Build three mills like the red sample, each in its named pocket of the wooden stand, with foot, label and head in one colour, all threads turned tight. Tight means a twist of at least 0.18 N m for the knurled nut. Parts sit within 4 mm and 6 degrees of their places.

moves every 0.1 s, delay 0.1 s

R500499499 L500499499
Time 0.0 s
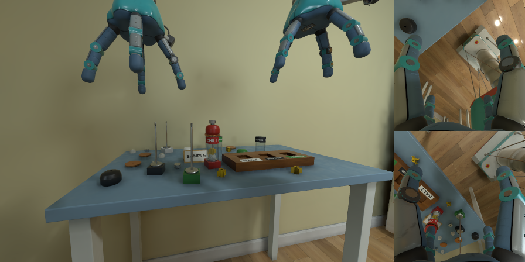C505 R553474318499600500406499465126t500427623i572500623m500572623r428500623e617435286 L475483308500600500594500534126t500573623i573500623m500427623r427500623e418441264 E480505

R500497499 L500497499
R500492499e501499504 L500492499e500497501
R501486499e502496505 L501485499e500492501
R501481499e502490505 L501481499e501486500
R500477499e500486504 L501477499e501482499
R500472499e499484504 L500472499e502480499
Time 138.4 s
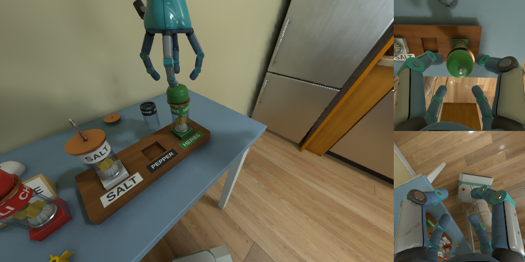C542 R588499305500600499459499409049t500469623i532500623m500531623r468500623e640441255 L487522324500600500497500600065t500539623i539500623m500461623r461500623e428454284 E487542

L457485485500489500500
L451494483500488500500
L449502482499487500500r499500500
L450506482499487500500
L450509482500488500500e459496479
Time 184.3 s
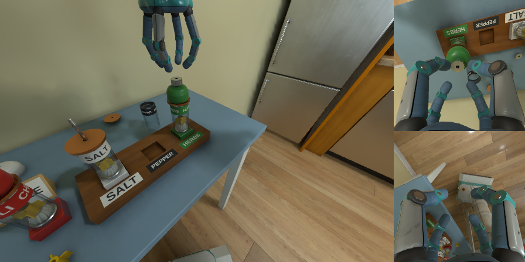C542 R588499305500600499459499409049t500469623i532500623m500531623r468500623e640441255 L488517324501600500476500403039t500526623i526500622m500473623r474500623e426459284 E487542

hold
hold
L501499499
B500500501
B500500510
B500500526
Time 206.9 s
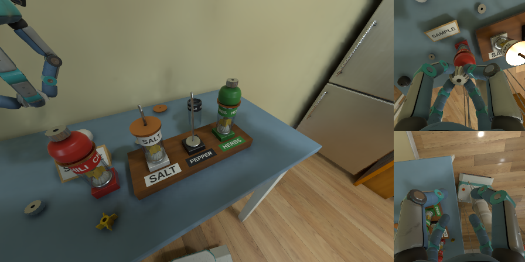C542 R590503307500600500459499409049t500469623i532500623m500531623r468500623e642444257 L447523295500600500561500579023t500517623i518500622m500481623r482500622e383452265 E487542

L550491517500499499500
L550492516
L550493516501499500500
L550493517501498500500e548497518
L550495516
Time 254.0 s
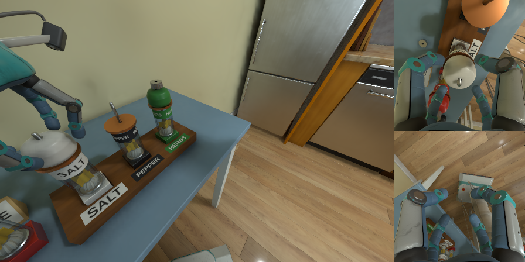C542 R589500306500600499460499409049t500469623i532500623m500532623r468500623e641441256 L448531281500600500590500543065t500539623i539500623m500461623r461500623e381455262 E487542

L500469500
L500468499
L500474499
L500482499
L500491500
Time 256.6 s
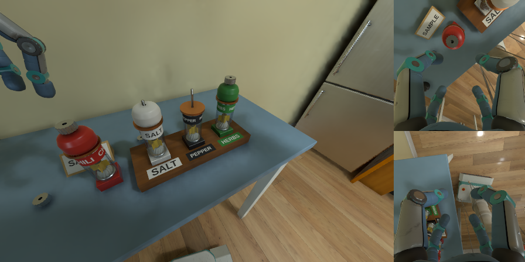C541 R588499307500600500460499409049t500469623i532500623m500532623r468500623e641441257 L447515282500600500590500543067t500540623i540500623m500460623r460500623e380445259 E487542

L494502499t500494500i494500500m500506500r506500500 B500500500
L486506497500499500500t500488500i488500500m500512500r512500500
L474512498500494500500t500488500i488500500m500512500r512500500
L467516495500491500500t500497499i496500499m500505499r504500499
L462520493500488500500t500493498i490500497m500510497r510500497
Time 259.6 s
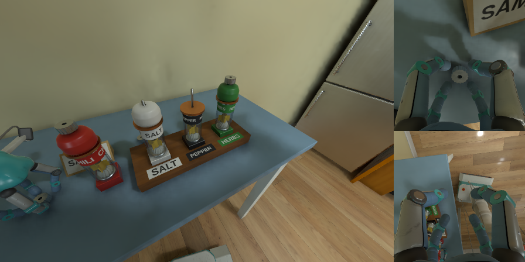C541 R588499307500600500460499408049t500469623i532500623m500532623r468500623e641441257 L417571278500600500557500583040t500527623i526500623m500473623r473500623e366477245 E487542

Lt500488500i489500500m500512500r512500500
Lt500488500i488500500m500512500
Lt500487500i488500500m500513500r512500500
Lt500498499i498500499m500503499r502500499
Lt500494495i491500494m500511493r510500494
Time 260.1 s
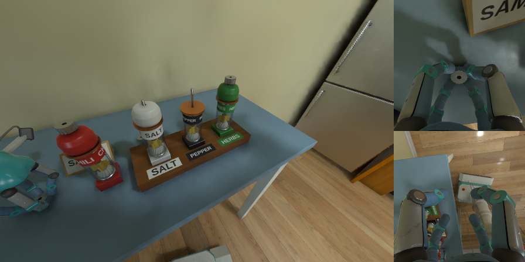C541 R588499307500600500460499408049t500469623i532500623m500532623r468500623e641441257 L417571279500600500557500582022t500517624i518500624m500482624r482500624e367477245 E487542

Lt500488491i482500488m500520487r518500488
Lt500485491i479500487m500522486r521500487
L500497499i480500489m500521488r519500489
L500491499i481500489
L500484500500498500500
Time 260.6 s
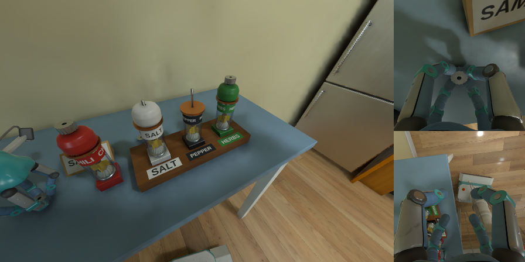C541 R588499307500600499460499408049t500469623i532500623m500532623r468500623e641441257 L417571278500600500557500582019t500516622i516500622m500483622r484500622e366477245 E487542

L500477500500493500500e498485499
L501470500500488500500
L503465501500484500500
L504463501500482500500
L506462502500482500500
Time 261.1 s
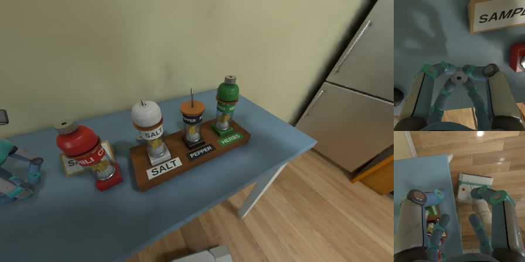C541 R588499307500600499460499408049t500469623i532500623m500532623r468500623e641441257 L418558279500600500543500591019t500516622i516500622m500483622r484500622e365469243 E487542

L508462503500482500500
L510462504499482500500
L513464505499482500500
L516465506500482500500e507483510
L519467507500482500500e509483513
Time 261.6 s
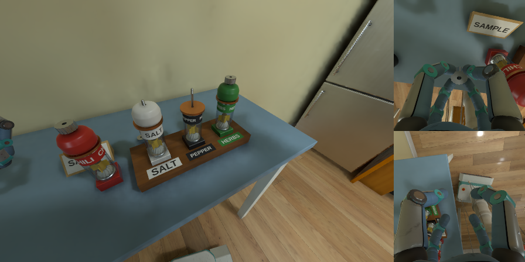C541 R588499307500600500460499408049t500469623i532500623m500531623r468500623e641441257 L421541280500600500513500599019t500516622i516500622m500483622r484500622e365461243 E487542

L522469509500481500500
L524472511500481500500
L527475512500482500500
L529478512500482500500
L531482513500482500500
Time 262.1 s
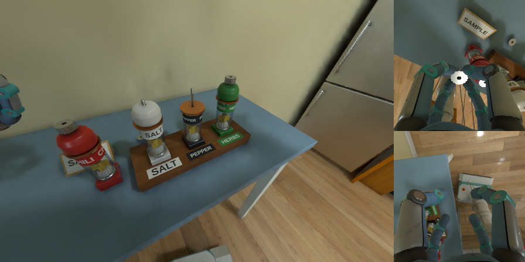C541 R588499307500600500460499408049t500469623i532500623m500532623r468500623e641441257 L434523286500600500476500597019t500516622i516500622m500483622r484500622e372453253 E487542

L532485513500482500500
L533488513500482500500
L534489514500482500500
L535490514500482499500
L534490514501481499500e530493520
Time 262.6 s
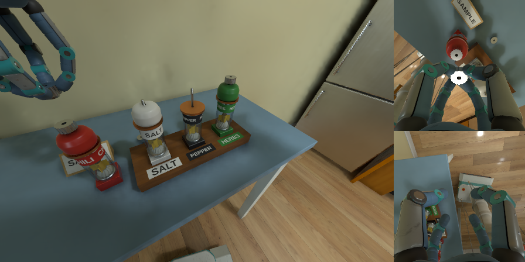C541 R588499307500600500460499408049t500469623i532500623m500532623r468500623e641441257 L452516293500600499445500583019t500516622i516500622m500483622r484500622e385451266 E487542

L534492514501481500500
L534493514500482500500
L533497513500483500500
L529500512500485500500
L520504508500488500500
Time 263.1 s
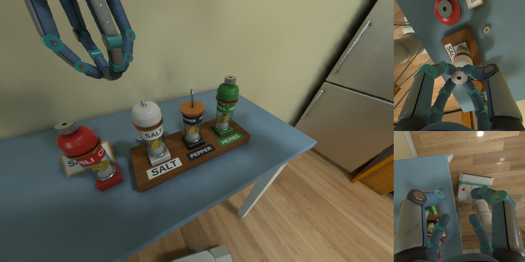C541 R588500307500600500460499408049t500469623i532500623m500532623r468500623e641441257 L470513301500600500420500560019t500516622i516500622m500483622r484500622e402449276 E487542

L511506504501492500500
L504504501501496499500
hold
L500499499500500500500
hold
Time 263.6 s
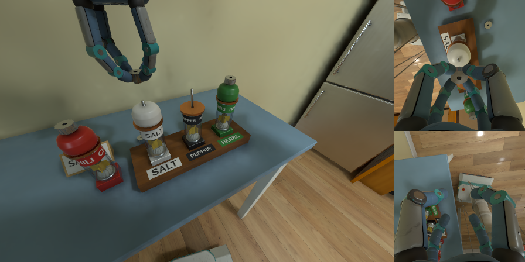C541 R588500307500600499460499408049t500469623i532500623m500532623r468500623e641441257 L476516304500600500413500549019t500516622i516500622m500483622r484500622e408451279 E487542

L500500499
L498506499
L497513498
L498516498
L500515499i481501490r519501490
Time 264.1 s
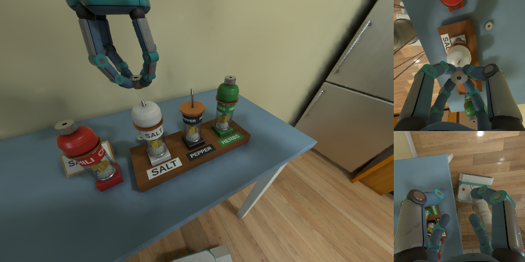C541 R588500307500600500460499408049t500469623i532500623m500532623r468500623e641441257 L475519304500600500413500549019t500516622i516500622m500483622r484500622e408452279 E487542

L500511499
L500507499
L500503499
hold
hold
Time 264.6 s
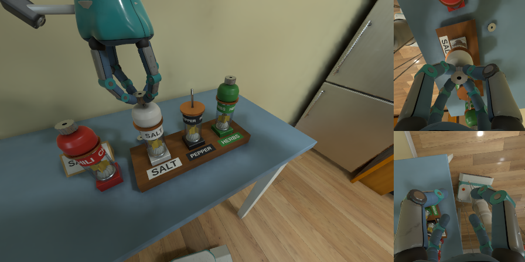C541 R588500307500600499460499408049t500469623i532500623m500532623r468500623e641441257 L475525303500600500413500549019t500516622i516500622m500483622r484500622e408456280 E487542

L500499499500523500500
L500499499500545500500i481501490r519501490
L500500500500554500500i481501490r519501490
L500500500500555500500i481501490m500521488r519501490
L500500499500555500500i481501490r519501489
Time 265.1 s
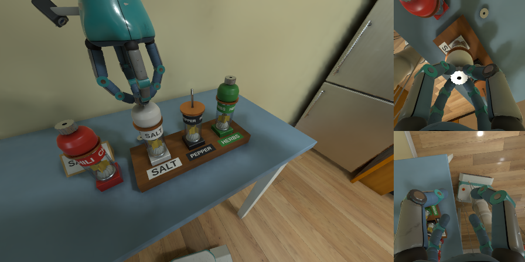C541 R588500307500600499460499408049t500469623i532500623m500532623r468500623e641441257 L475525303500600500449500586019t500516622i516500622m500483622r484500622e408457280 E487542

L500499499501555500500i481501490r519501490
L500499499501555500500i481501490r519501490
L500499499500555500500i481501490r519501490
L500499499500555500500i481501490r519501490
L500499499500555500500i481501490r519501490
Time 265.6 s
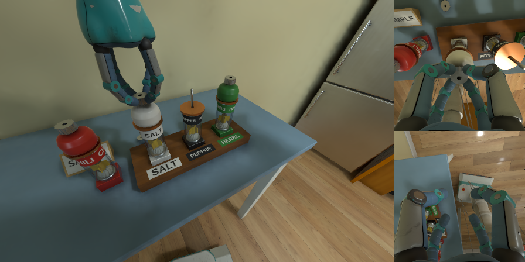C541 R588500307500600499460499408049t500469623i532500623m500532623r468500623e641441257 L475525303500600500547500588019t500516622i516500622m500483622r484500622e408459280 E487542

L500499499500555500500i481501490r519501490
L500499499500555500500i481501490r519501490
L500499499500555500500i481502490r519502490
L500499499500555500500i481502490r519502490
L500499500500555500500i481502490r519502490
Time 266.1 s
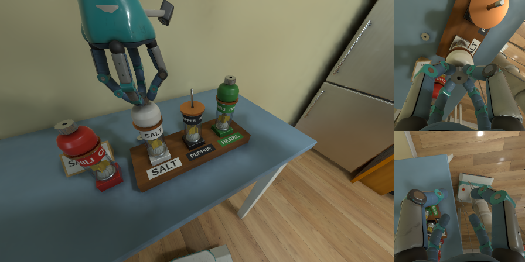C541 R588500307500600499460499408049t500469623i532500623m500532623r468500623e641441257 L475525303500600500600500507019t500516622i516500622m500483622r484500622e407460280 E487542

L500499500500555500500i481502490r519502490
L500499499500555500500i481502490r519502489e500499500
L499499499500555500500i481502490r519502490
L499498499500555500500i481502490r519502490
L500498499500555500500i481502490r519502490
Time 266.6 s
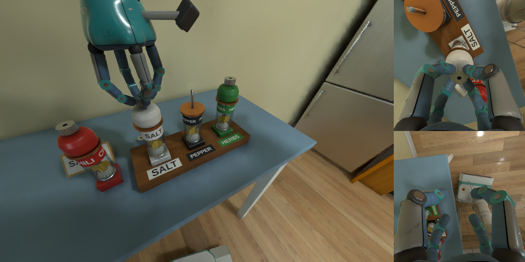C541 R588500307500600500460499408049t500469623i532500623m500532623r468500623e641441257 L475526303500600500558500419019t500516622i516500622m500483622r484500622e407461280 E487542

L500499500500556500500i481502490r519502490
L500499500500556500500i481502490r519502489
L500498499500555500500i481502490r519502490
L500498499500555500500i481502490r519502490
L500499500500555500500i481502490r519502490
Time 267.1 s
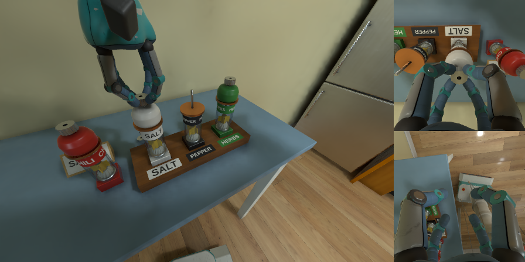C541 R588500307500600499460499408049t500469623i532500623m500532623r468500623e641441257 L475526303500600500461500408019t500516622i516500622m500483622r484500622e407462280 E487542

L500499500500551500500i481502490r519502490
L500498499500532500500i481502490r519502490
L500498499500512500500i481502490r519502490
Li481502489r519502489
Li481502489r519502489
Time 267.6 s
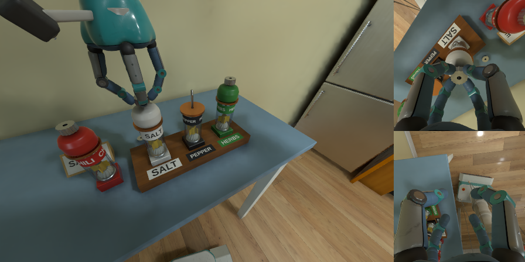C541 R588500307500600499460499408049t500469623i532500623m500532623r468500623e641441257 L475526303500600500411500455019t500516622i516500622m500483622r484500622e407462280 E487542

Lt500489495i486502493m500516492r514502493
Lt500496499i495501498m500506498r505501498
L500499499500501500500t500501500i501500500m500499500r499500500
Lt500502500i502500500m500498500r498500500
L500499499500496500500t500503500i503500500m500497500r497500500
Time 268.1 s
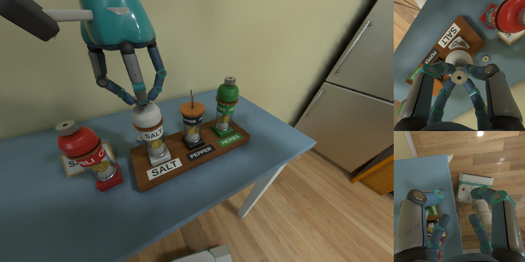C541 R588500307500600500460499408049t500469623i532500623m500532623r468500623e641441257 L475526303500600500411500455021t500517623i518500622m500482623r483500623e407462280 E487542

L500499499500476500500t500504500i503500500m500497500r496500500
L500499499500456500500i503500500r497500500
L500499499500447500500m500498500
L500499500500444500500t500502500i502500500m500498500r498500500e501497500
L500498500501444500500m500498500
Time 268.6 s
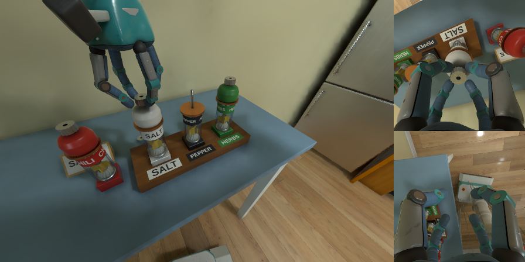C541 R588500307500600499460499408049t500469623i532500623m500532623r468500623e641441257 L475526303500600500446500416030t500521623i521500622m500479623r479500623e407462280 E487542

L500498499501444500500i502500500
L500499499500444500500t500501500
L500499499500444500500r499500500
L500499499500444500500
L500499499500444500500
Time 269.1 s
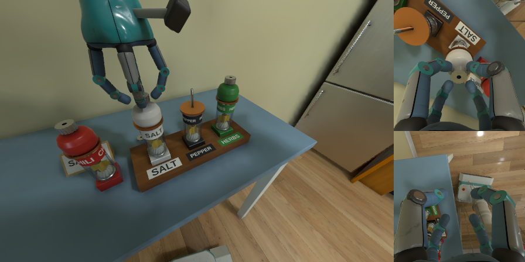C541 R588499307500600500460499408049t500469623i532500623m500532623r468500623e641441257 L475525303500600500536500407033t500523623i523500623m500477623r477500623e407461280 E487542

L500499499500444500500
L500498499500444500500e501495500
L501498499500444500500
L500499500500444500500
L500499500500444500500
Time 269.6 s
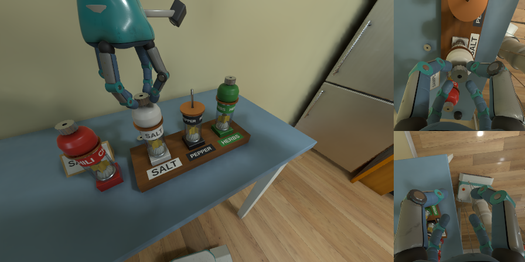C541 R588500307500600500460499409049t500469623i532500623m500532623r468500623e641441257 L475525303500600500600500494033t500523623i524500623m500477623r477500623e408459280 E487542

L500499500500444500500
L500498499501444500500
L500498499501444500500
L500499499500444500500
L500499499500444500500
